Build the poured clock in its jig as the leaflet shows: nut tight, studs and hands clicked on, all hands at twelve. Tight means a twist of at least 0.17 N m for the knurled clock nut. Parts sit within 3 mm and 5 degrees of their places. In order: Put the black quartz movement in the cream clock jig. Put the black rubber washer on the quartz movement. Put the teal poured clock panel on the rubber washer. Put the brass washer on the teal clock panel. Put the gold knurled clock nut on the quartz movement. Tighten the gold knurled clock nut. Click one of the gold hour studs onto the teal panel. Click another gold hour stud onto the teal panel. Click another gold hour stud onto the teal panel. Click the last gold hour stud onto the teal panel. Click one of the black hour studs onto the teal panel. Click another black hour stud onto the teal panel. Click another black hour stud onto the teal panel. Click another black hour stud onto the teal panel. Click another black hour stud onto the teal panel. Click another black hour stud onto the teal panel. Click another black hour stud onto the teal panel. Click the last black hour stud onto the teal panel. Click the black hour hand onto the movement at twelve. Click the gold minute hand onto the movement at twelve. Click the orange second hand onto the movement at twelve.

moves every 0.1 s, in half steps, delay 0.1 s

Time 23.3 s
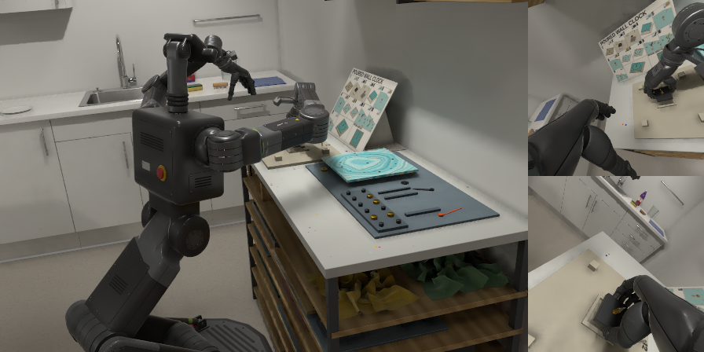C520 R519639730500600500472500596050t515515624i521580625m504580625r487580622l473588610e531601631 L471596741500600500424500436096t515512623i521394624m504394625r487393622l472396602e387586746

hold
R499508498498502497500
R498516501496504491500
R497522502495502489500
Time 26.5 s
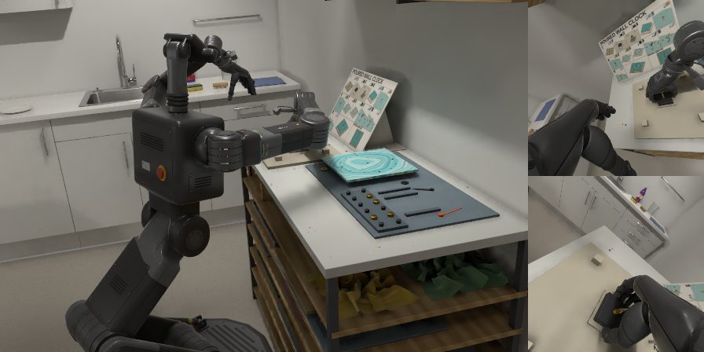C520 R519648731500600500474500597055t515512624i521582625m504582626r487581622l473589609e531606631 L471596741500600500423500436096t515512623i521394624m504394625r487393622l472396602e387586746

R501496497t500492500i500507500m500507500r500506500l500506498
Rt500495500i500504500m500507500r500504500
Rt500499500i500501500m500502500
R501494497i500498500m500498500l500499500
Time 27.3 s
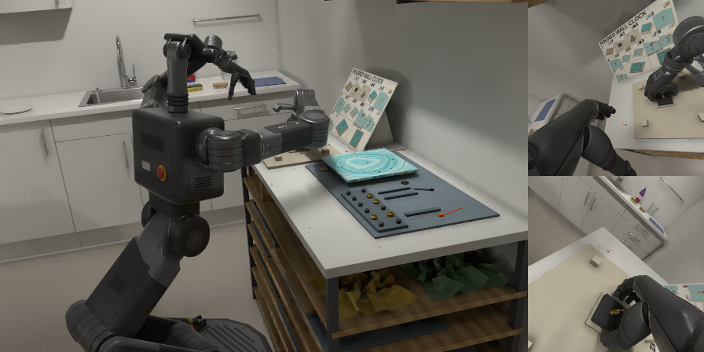C520 R519644731500600500474500597065t515507624i521587625m504587626r487587622l473592608e531605631 L471596741500600500423500436096t515512623i521394624m504394625r487393622l472396602e387586746

R501452497l500497501
R501464497
R500480496
hold
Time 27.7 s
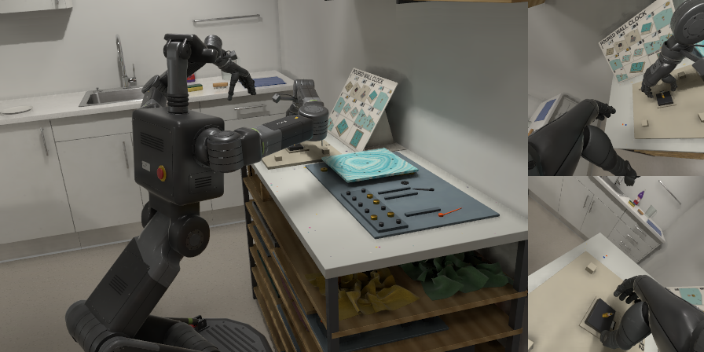C520 R519636731500600500474500597065t515507624i521587625m504587626r487587622l473589609e531599631 L471596741500600500423500436096t515512623i521394624m504394625r487393622l472396602e387587746

hold
R501498497
hold
Rt500498500i500503500m500494498r500498500
Rt500492501i498509501m500478490r500484496l501493501
Rt500485500i496513500m501464472r502461478l503471497
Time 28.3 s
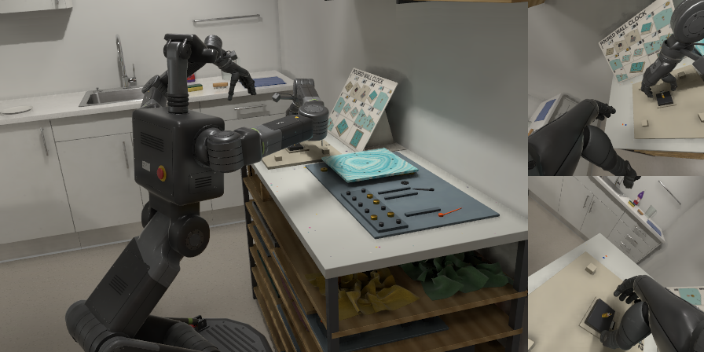C520 R519635731500600500474500597065t515506624i521588625m504583624r487586622l473589609e531599631 L471596741500600500423500436096t515512623i521394624m504394625r487393622l472396602e387587746

Rt500484499i495513499m502465460r502458459l507451475
Rt500489498i496510498m501479461r502470454l505459455
Rm500492478r501489469l502481455
Rt500498499m501498493r501498488l500498476
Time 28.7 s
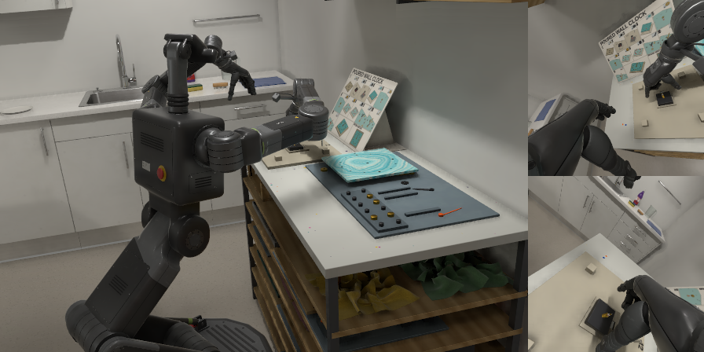C520 R519635731500600500474500597070t515489624i516604624m506544581r489540577l479537576e531599631 L471596741500600500423500436096t515512623i521394624m504394625r487393622l472396602e387587746

Rm501500496r500500497l500502492
R502498496t500502501i500497501r500501495l501501497
R511498483500504500500t500508501i500492501m500500497
R523498469500508500500t500513502i500488501
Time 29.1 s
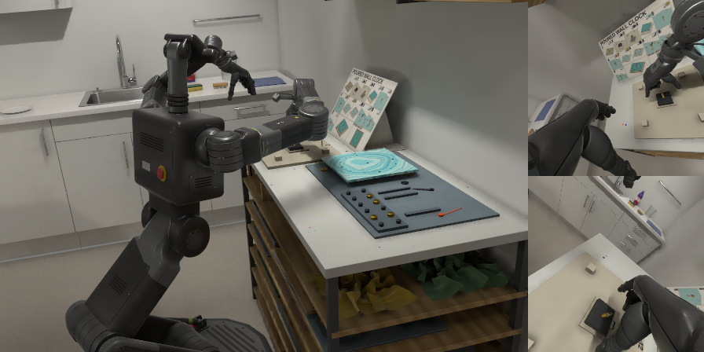C520 R519635731500600500474500597069t515489623i515602625m507544575r490540568l479539560e531599631 L471596741500600500424500436096t515512623i521394624m504394625r487393622l472396602e387587746

R540498448500514500500t500514499i500490500
R554496432500520500500t500512494
R565496420500524500500t500511488i500494490e544496421
R565498417500524500500t500511484i500490484e539494417
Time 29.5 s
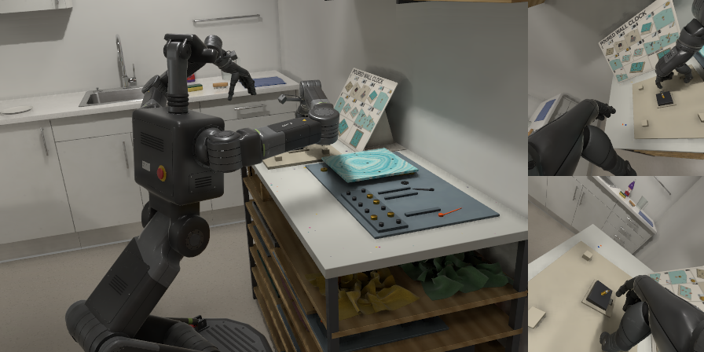C520 R529635719500600500486500599045t515507621i515590626m506544574r490540566l479539559e538599621 L471596741500600500423500436096t515512623i521394624m504394625r487393622l472396602e387587746

R567498416500524500500t501510487i501490483e534496416
R567498416500524500500t501511493i501491490e528498418
R569498415498524501500t500503499i500501501e522500417
R567498416498524501500t500505499i501495498m500500499r500500499l500500499e516500423
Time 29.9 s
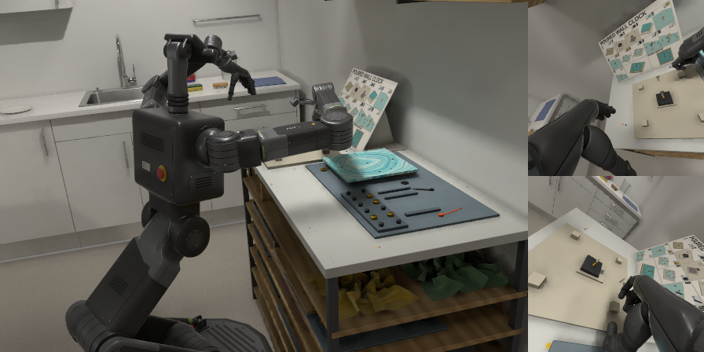C520 R543635702501600500504500600025t516520607i516576608m506544574r490540566l479539559e545599602 L471596741500600500423500436096t515512623i521394624m504394625r487393622l472396602e387587746

R567496416500524500500t500499500i500498499m501500500r500501500l500499500e512500423
R567496416500524500500t501503499i501498497m500500501r500501500e508500424
R567498416500526500500i500497500m500500501r500500501l500500501
R567500416498524501500t500504498i501494498m500500499r500500499l500500499
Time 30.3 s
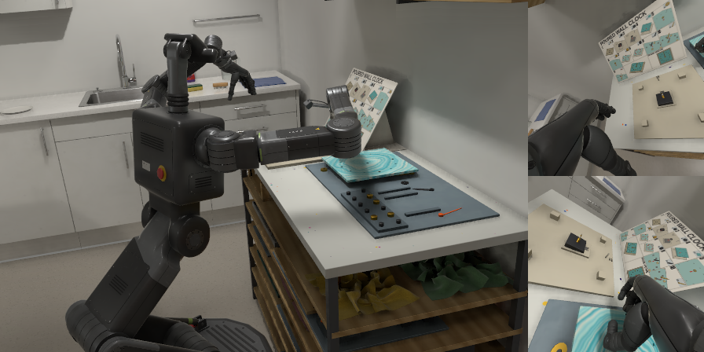C520 R559635682500600500525500597022t517522607i517574608m506543575r490541566l479539560e548599581 L471596741500600500423500436096t515512623i521394624m504394625r487393622l472396602e387587746

R567498416498524501500t500510497i502486495m500500497r500500497l501501498
R567498416500524500500t500500501i500499500m500500499r500499500l501500500
R565498417500524500500t500503500i500497500r500499500l501500500e492498436
R565498417500524500500t500495501i499506503m500500502r500500502l500500501e490496440
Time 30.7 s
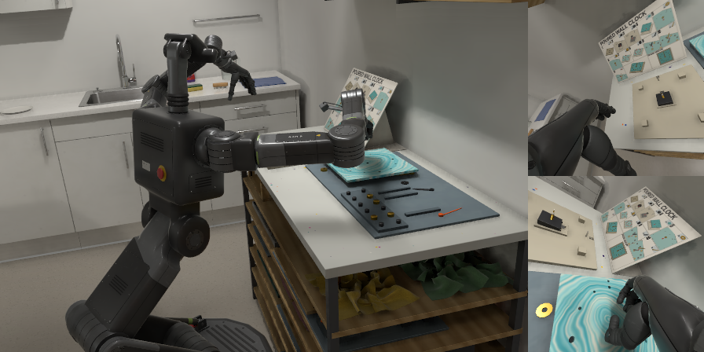C520 R572636667500600500539500592013t517527606i518566606m506543573r490540565l479539559e547600570 L471596741500600500423500436096t515512623i521394624m504394625r487393622l472396602e387587746

R565496417500526500500t500497500e488498445
R567496416500526500500l500500501e488500453
R566498419497524499500e487500458
R568500418497524499500
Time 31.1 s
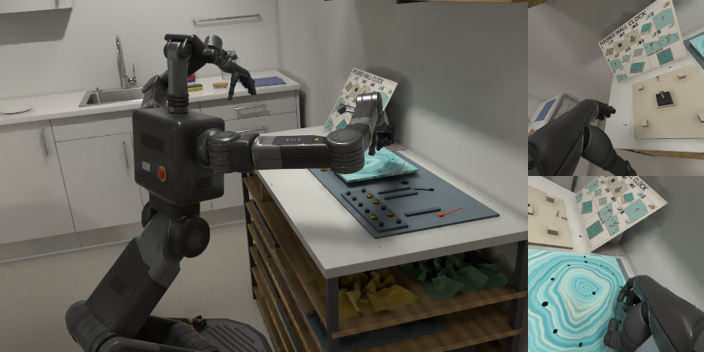C520 R586635649499600500556500583018t517524606i517570607m506543574r490540566l479539559e545599558 L471596740500600500423500436096t515512623i521394624m504394625r487393622l472396602e387587746

R565508420500524500500
R560522423500522500500
R550546437499518498500
R535562456499514498500
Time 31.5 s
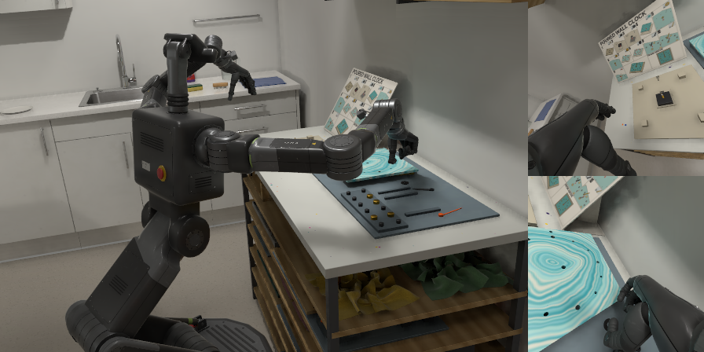C520 R600639632499600500569501573019t517523606i517570608m506543574r490540566l479539560e542601550 L471596740500600500423500436096t515512623i521394624m504394625r487393622l472396602e387587746

R519560474500508500500
R505542490
R499522498
hold
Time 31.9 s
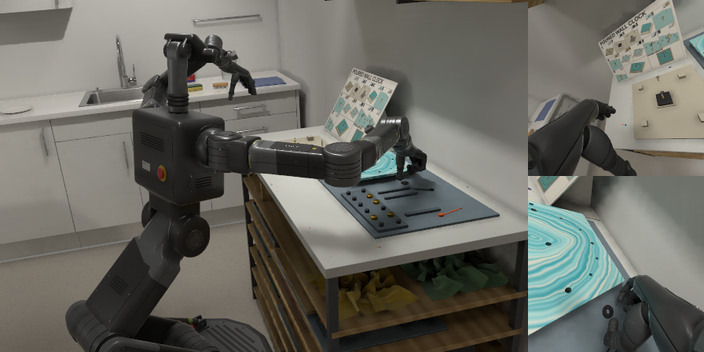C520 R604651628499600500572501569019t517523606i517570608m506543574r490540566l479539560e541604547 L471596740500600500424500436096t515512623i521394624m504394625r487393622l472396602e387587746

R497498499
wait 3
R497496502
hold
hold
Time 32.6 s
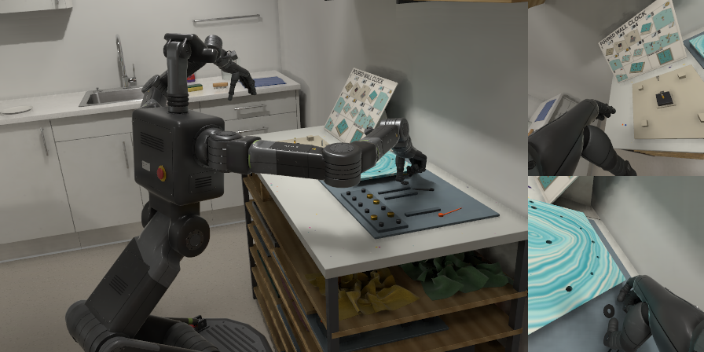C520 R604651628499600500572501569019t517523606i517570608m506543574r490540566l479539560e541605547 L471596740500600500423500436096t515512623i521394624m504394625r487393622l472396602e387587746

hold
R498510501
R499524503
R498526501
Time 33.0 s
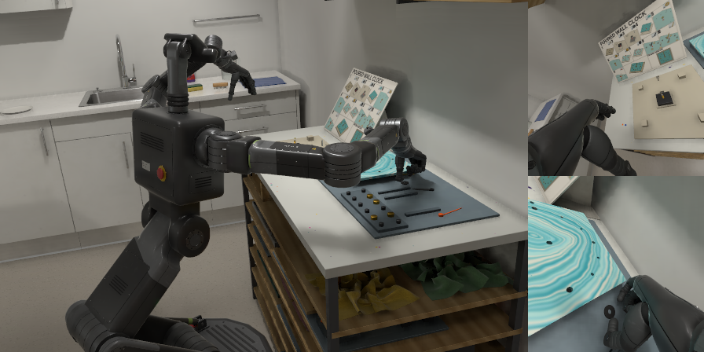C520 R604652628499600500572500569019t517523606i517570608m506543574r490540566l479539560e541605547 L471596740500600500423500436096t515512623i521394624m504394625r487393622l472396602e387587746

R497516499
R497506499
hold
hold
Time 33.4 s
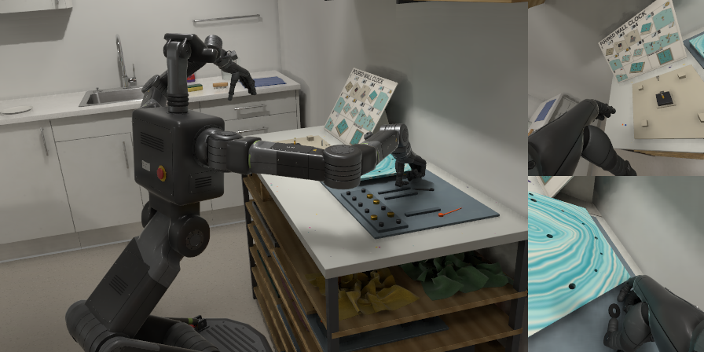C520 R604655628500600500572500569019t517523606i517570607m506543574r490540566l479539560e541606547 L471596740500600500423500436096t515512623i521394624m504394625r487393622l472396602e387587746

hold
R497502499t500505500i500496501
R497500499
Rt501504500e501492502
Rt501502500i501495500
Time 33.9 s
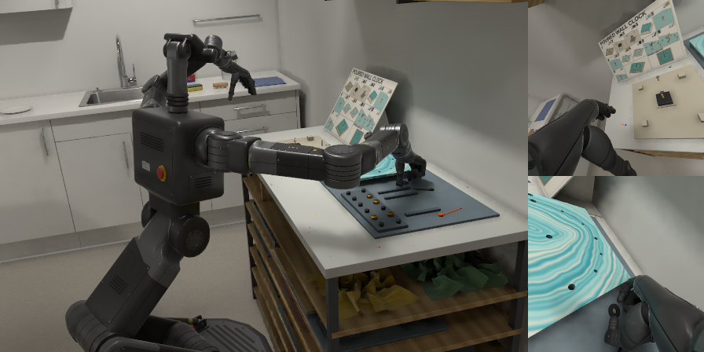C520 R604655629500600500572500569014t517527606i517568607m506543574r490540566l479539560e541606548 L471596740500600500424500436096t515512623i521394624m504394625r487393622l472396602e387587746

Ri501495500
Rt500501500
Rt500502500i500496500
Rt500503500i500496500
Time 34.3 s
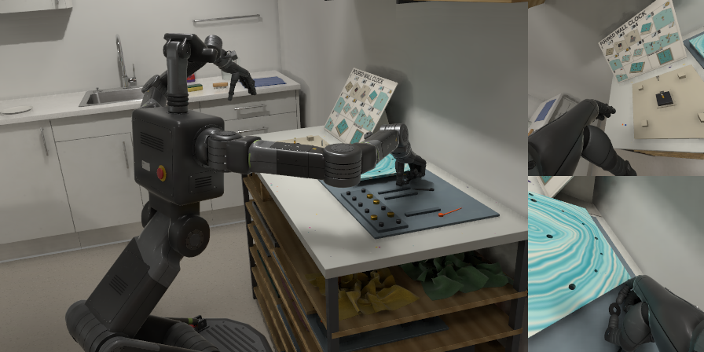C520 R604655629500600500572500569010t518529606i518564607m506543574r490540566l479539560e541605548 L471596740500600500423500436096t515512623i521394624m504394625r487393622l472396602e387587746

Rt500499500i500499500
Rt500502499i500498499m500500498r500500498l500500499
R496498498i500497498m500500497r500500497l500500497
R496494498t500504499i500496499m500500497l501500497
R499488498i501496499m500500497r500500497
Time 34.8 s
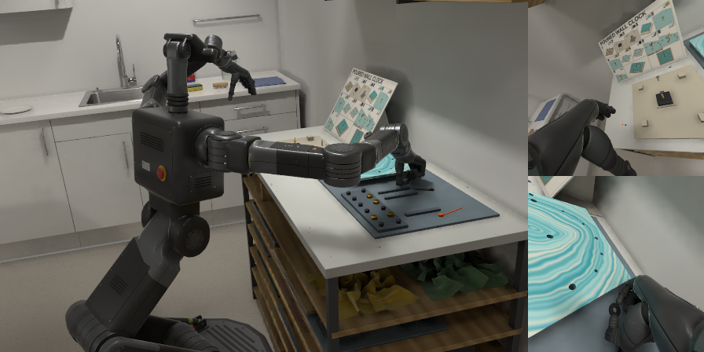C520 R604655628499600500572500569010t518529606i518564607m506544573r490540565l479539559e541605548 L471596740500600500424500436096t515512623i521394624m504394625r487393622l472396602e387587746

R500482500m500500497r500500497l501501497
R498480501t500504498i501496498m500500497
R497480499m500500497r500500497
R497476499m500500497r500500497l500500498
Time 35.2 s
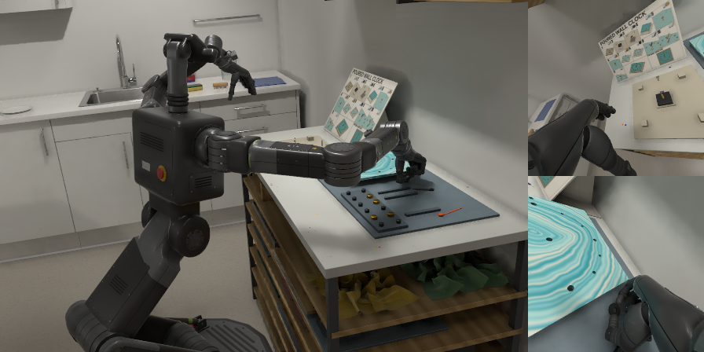C520 R604653628499600500572501569009t518529607i518564608m506544569r490540561l479540555e541604548 L471596740500600500423500436096t515512623i521394624m504394625r487393622l472396602e387586746

R497474499
R498480501m500501498r500501498l500501498
hold
hold
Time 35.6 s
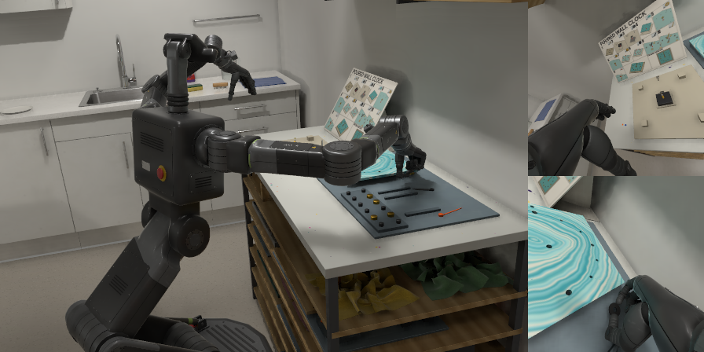C520 R604649628499600500572500569009t518529607i518564608m506544566r490540559l479540553e541603548 L471596740500600500423500436096t515512623i521394624m504394625r487393622l472396602e387586746

Rm500500499r499501499
hold
Li499500500m500507500r500502500
Li497500500m500533494r500520501l501508504
Li495500500m501556473r501552487l503537506
Li495500500m502552457r502563458l507561486
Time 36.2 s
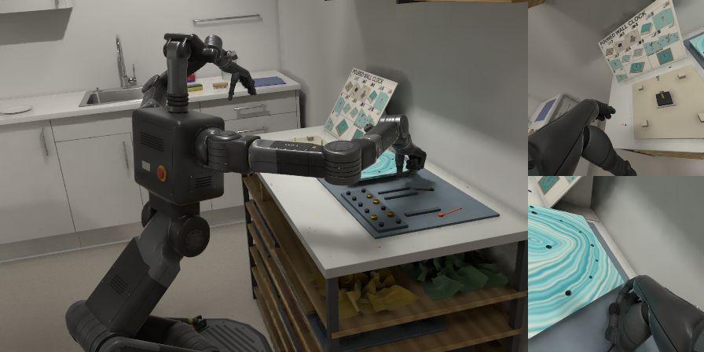C520 R604649628499600500572500569010t518529607i518564608m506544564r490542557l479541552e541603548 L471596740500600500423500436096t515512623i520394624m504405625r487398622l472397603e387586746

Lm502529460r502543447l507555457
Lr502516459l504528453
Lm501503491r501502485l501504471
Lm500500494r500500498l500499493
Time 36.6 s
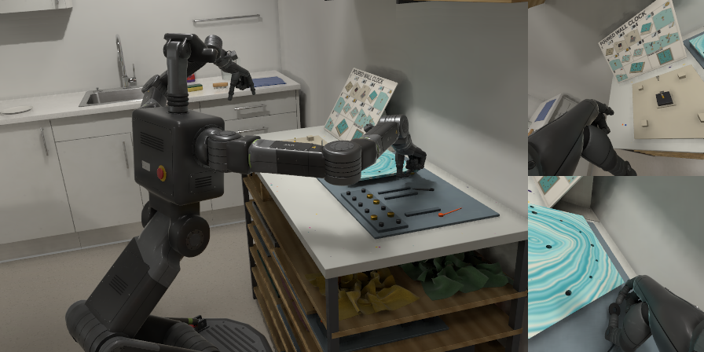C520 R604649628499600500572501569010t518529607i518564608m506544564r490542557l479541552e541603548 L471596740500600500424500436072t515512623i515395624m506456580r490460572l479462570e387586746

Lm500500496r500500497l501499497
Lr500500498l500500498
Lr500500498
Lr500499499
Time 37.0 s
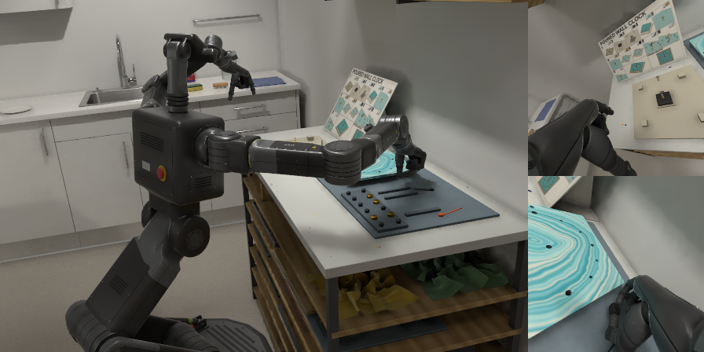C520 R604649628499600500572501569010t518529607i518564608m506544564r490542557l479541552e541603548 L471596740500600500424500436072t515512623i515395624m506456575r490460567l479461560e387586746

hold
L499500498
L512508497500504500500
L528518496500508500500
L548532493500512500500
L566544488500516500500
